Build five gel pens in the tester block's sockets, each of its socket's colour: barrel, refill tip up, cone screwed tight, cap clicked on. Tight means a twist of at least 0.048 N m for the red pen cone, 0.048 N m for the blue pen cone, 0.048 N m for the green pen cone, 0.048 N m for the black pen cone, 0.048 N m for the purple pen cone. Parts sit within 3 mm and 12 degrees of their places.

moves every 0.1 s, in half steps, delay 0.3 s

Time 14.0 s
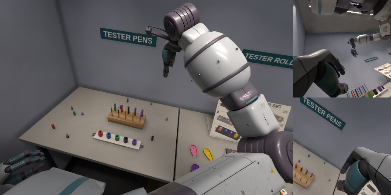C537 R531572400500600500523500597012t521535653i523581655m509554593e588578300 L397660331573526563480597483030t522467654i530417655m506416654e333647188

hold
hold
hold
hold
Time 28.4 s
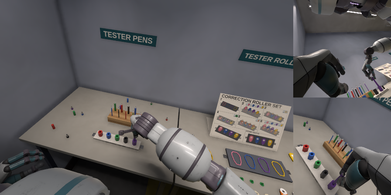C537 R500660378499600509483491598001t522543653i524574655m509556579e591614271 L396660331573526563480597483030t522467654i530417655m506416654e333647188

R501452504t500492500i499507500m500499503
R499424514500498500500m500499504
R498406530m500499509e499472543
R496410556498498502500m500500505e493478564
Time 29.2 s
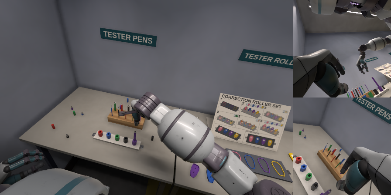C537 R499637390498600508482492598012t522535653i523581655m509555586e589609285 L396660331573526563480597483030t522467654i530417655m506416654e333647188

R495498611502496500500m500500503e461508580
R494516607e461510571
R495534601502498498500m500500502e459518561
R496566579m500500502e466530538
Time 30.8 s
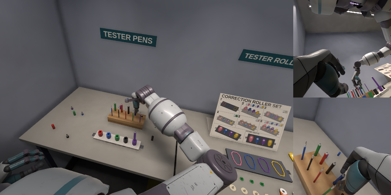C537 R497662433498600508478492597012t522535653i523581655m509554593e571624311 L396660331573526563480597483030t522467654i530417655m506416654e333647188

Rt500505500i501495500
Rt500505500i501495500
Rt500505500i501495500
Rt500504500i500495500
Rt500504500i500495500
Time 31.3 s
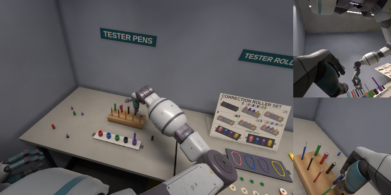C537 R497662433498600508478492597007t522539653i524577655m509554593e571624311 L396660331573526563480597483030t522467654i530417655m506416654e333647188

Rt499504500i500495500
Rt500502499i501498499
Rt500505498i501495498m500500497
Rt501507497i501493497m500499496
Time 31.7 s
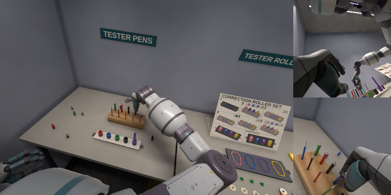C537 R497662433498600508478492597000t522543654i524572655m509554593e571624311 L396660331573526563480597483030t522467654i530417655m506416654e333647188

R500488500i501494498m500499496
R500466500i501494498m500500496
R500436500m500500496
R500412500t501506499m500500496
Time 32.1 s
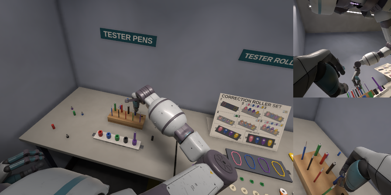C537 R497662433498600508478492597000t521544653i524571655m509554590e571623311 L396660331573526563480597483030t522467654i530417655m506416654e333647188

R495394495e510452519
R485388485m500500496
R470398465
R454418446m500500496
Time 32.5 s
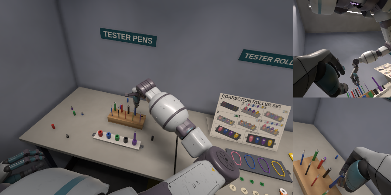C537 R497646433498600508478491597000t521544653i525571655m509554585e573616314 L396660331573526563480597483030t522467654i530417655m506416654e333647188

R441450429
R429480418m500501498e502496498
R426504413e500506498
R426520413m500502499e496516499
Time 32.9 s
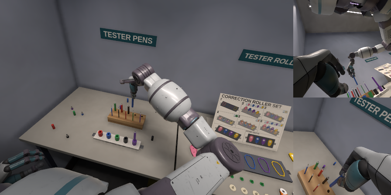C537 R489626423498600509478491597000t521544653i525571655m509554581e574610316 L396660331573526563480597483030t522467654i530417655m506416654e333647188

R426530413e491524502
R426530413e486524507
R434534423
R446536438
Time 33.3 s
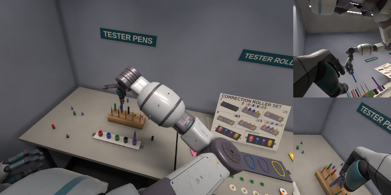C537 R473628404498600509478491597000t521544653i525571655m509556579e573613316 L396660331573526563480597483030t522467654i530417655m506416654e333647188

R464542458
R484546480
R497536495
hold
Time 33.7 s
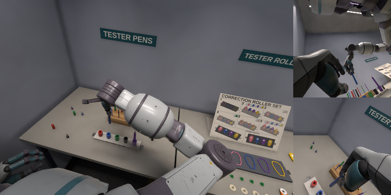C537 R460635389498600508478491597000t521544653i525571655m509556579e569619317 L396660331573526563480597483030t522467654i530417655m506416654e333647188

hold
hold
hold
R501520504498506500500
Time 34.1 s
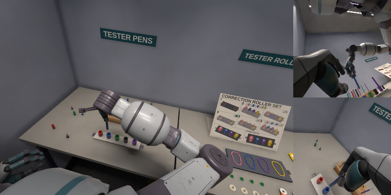C537 R459641387498600508478492597000t521544653i525571655m509556579e569622315 L396659331573526563480597483030t522467654i530417655m506416654e333647188

R503540507494512499500t502507498
R501550504e492518498
R500546502e500514490
R500538500
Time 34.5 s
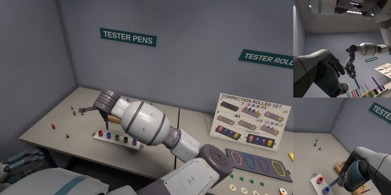C537 R459644388498600506481493598000t521544653i525571655m509556579e568624316 L396660331573526563480597483030t522467654i530417655m506416654e333647188

R500524498
R500512498
hold
hold
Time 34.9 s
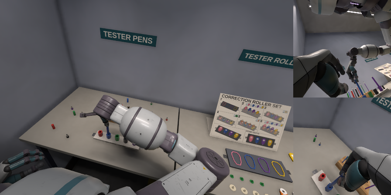C537 R459653388499600505483495598000t522544653i524571655m509556579e568627314 L396659331573526563480597483030t522467654i530417655m506416654e333647188

R500516500
R500532500
R500532500
R500522500
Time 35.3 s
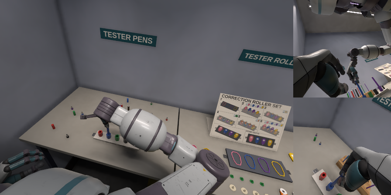C537 R459654388499600505483494598000t522544653i524571655m509556579e568628313 L396660331573526563480597483030t522467654i530417655m506416654e333647188

R500512500
hold
hold
Rt501505499i500495499
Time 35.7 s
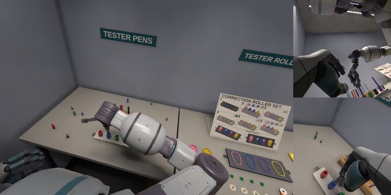C537 R460660388499600505483495598000t522544653i524571655m509556579e567631311 L396660331573526563480597483030t522467654i530417655m506416654e333647188

Rt500502500i500498500
Rt500499500i501500500
R500500500500502500500i500501500
Rt500499500
R500498500t500499500i499501500
R500478500t501497500i500503500
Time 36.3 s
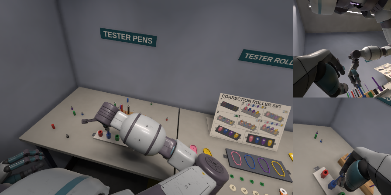C537 R460660388499600505483495598001t522542653i525573655m509556579e567631311 L396660331573526563480597483030t522467654i530417655m506416654e333647188

R501454504t500493500i499507500m500499503e502474519
R504428519500498500500i499507500m500499504e502458529
R509414537i499505500m500499509e499454535
R516420561500498500500m500500505e497456536
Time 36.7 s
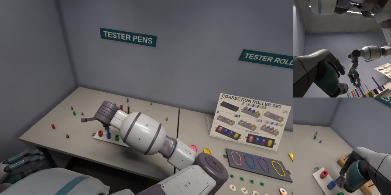C537 R460655388499600505483494598006t522539653i524576655m509556580e568628313 L396660331573526563480597483030t522467654i530417655m506416654e333647188

R522438580i500501500e493462535
R525456595502496500500m500500503e492470531
R528468602e488476528
R530478602504496501500e484484527
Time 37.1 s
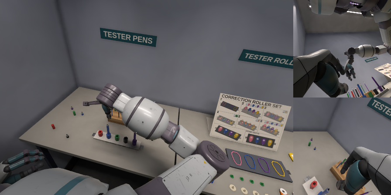C537 R463639401499600505482495598012t522535653i523581655m509555587e567619321 L396660331573526563480597483030t522467654i530417655m506416654e333647188

R528484602m499500503e482486527
R527510596504498501500e481498523
R525534587504498501500m500500502e481510514
R518570563502498500500m500500502e483528503
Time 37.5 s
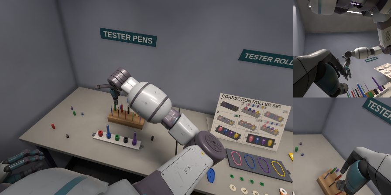C537 R469633423498600506479493598012t522535653i523581655m509555590e563614327 L396660331573526563480597483030t522467654i530417655m506416654e333647188

R512590539e489538492
R507600518e493546482
R501594504e496544481
R498570498
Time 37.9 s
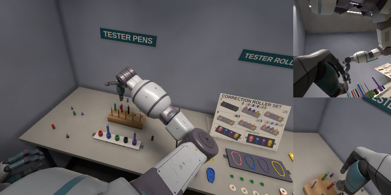C537 R473645438498600507478493597012t522535653i523581655m508554593e559619329 L396660331573526563480597483030t522467654i530417655m506416654e333647188

R500548498
R500522500502498500500
hold
hold
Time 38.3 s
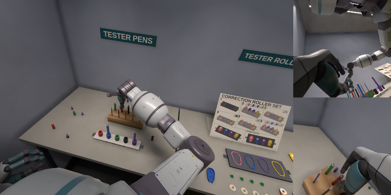C537 R473661438498600508478492597012t522535653i523581655m508554593e558626326 L396659331573526563480597483030t522467654i530417655m506416654e333647188

hold
Rt500504500i500496500
Rt500505500i501494500
Rt500505500i501494500
Rt500504500i501494500
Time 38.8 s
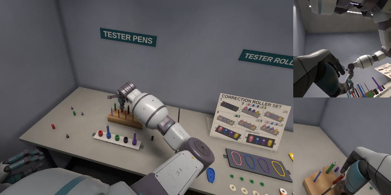C537 R473662438498600508477492597011t522536653i523581655m508554593e559626326 L396660331573526563480597483030t522467654i530417655m506416654e333647188

Rt499504500i500494500
Rt499504500i500494500
Rt500505500i501494500
Rt501502499i501496499m500500499
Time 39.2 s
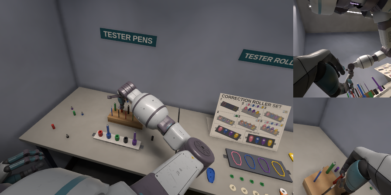C537 R473662438498600508477492597002t522542653i524573655m508554593e559626326 L396660331573526563480597483030t522467654i530417655m506416654e333647188

Rt501506498i501493497m500500496
Rt501507498i501493497
R500490500t501509498i501492498m500500496
R500468500m500500496
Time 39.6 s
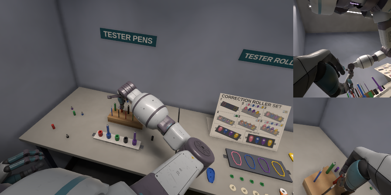C537 R473662438498600508477492597000t521542653i525570655m508555592e559626326 L396660331573526563480597483030t522467654i530417655m506416654e333647188

R500438500m500500496
R500410500i501492497m500500496
R497392495e506448522
R491388486m500500496e506444522
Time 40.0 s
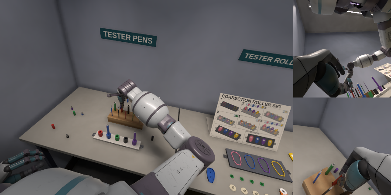C537 R473655438498600508477491597000t521543653i524570656m508555586e559624327 L396660331573526563480597483030t522467654i530417655m506416654e333647188

R482396468e505452517
R468410446m500500496e505464513
R458434426e505476507
R449464412m500501498e504490501
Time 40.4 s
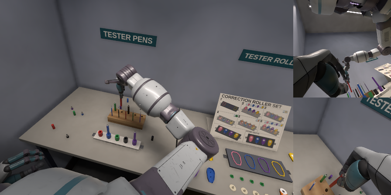C537 R471632435498600508477491597000t521543653i524570655m508555582e560613331 L396660331573526563480597483030t522467654i530417655m506416654e333647188

R446490405e501502496
R445512401e499514496
R445526401e495522497
R445536403e490528500
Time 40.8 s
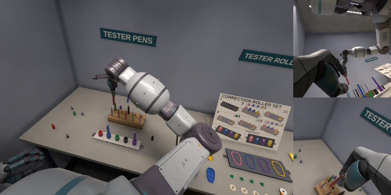C537 R460622416498600509477491597000t521543653i524570655m508556579e561610331 L396660331573526563480597483030t522467654i530417655m506416654e333647188

R452542416e488530498
R462560435e489538492
R476564460e493538486
R489556483e497532485
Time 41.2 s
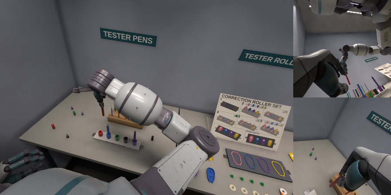C537 R449629396498600509477491597000t521543653i524570655m508556579e560616330 L396660331573526563480597483030t522467654i530417655m506416654e333647188

R497536495500500500500e500518488
R500518498
hold
hold
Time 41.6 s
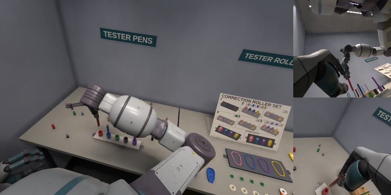C537 R446641390498600508477491597000t521543653i524570655m508556579e559623327 L396660331573526563480597483030t522467654i530417655m506416654e333647188

hold
R501520506494506499500
R502538511492510498500
R500548508494506499500
R500546502498502500500
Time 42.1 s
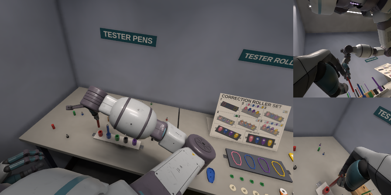C537 R446641390498600508478492597000t521543653i524570655m508556579e558623327 L396660331573526563480597483030t522467654i530417655m506416654e333647188

R500536498
R500524498
R500512500
hold
